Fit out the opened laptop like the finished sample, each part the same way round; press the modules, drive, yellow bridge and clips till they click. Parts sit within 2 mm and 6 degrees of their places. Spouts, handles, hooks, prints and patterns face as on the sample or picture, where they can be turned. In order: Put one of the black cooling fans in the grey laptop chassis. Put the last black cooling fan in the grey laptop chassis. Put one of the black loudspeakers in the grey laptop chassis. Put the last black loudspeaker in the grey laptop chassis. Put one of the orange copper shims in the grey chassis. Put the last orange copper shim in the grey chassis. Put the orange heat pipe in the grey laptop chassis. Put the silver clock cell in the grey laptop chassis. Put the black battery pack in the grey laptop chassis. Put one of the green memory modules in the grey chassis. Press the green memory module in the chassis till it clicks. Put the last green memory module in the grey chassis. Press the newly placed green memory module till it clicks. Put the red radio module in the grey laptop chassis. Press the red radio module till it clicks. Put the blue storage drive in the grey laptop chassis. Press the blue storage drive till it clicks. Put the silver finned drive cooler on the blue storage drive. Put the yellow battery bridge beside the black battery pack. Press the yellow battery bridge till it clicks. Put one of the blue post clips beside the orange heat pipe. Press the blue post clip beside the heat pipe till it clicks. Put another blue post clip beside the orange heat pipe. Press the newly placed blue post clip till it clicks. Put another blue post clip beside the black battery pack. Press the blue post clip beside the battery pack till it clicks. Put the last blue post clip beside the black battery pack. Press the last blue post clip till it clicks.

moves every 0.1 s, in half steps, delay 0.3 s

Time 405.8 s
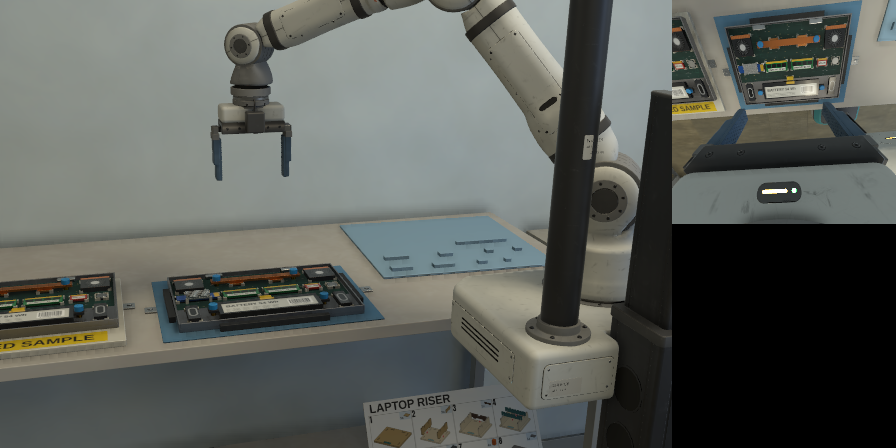C517 R463591606500600500596500528110e547502577

hold
hold
hold
hold
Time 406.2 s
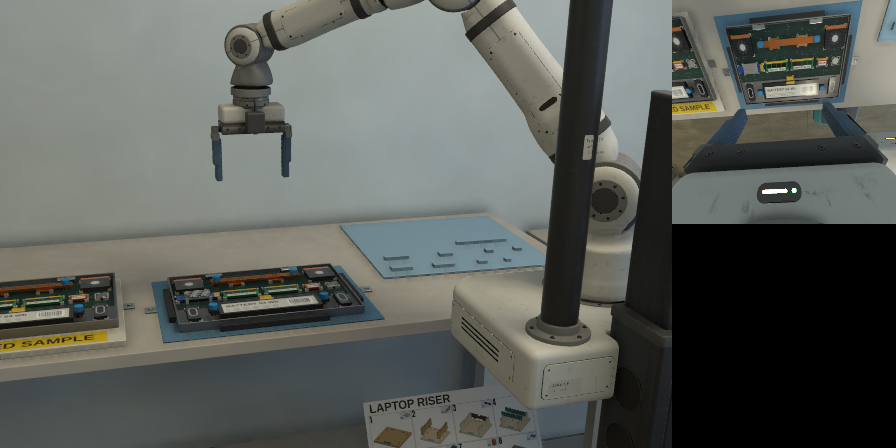C517 R463591606500600500596500529110e547502577

hold
hold
hold
hold
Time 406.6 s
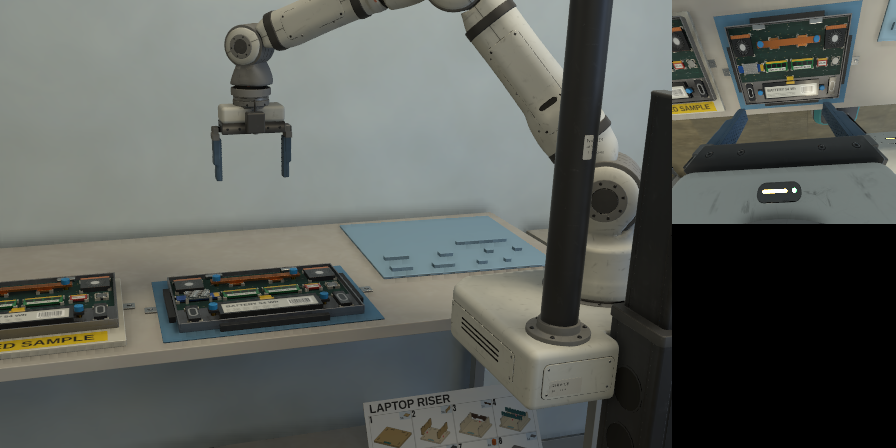C517 R463591606500600500596500529110e547502577

done
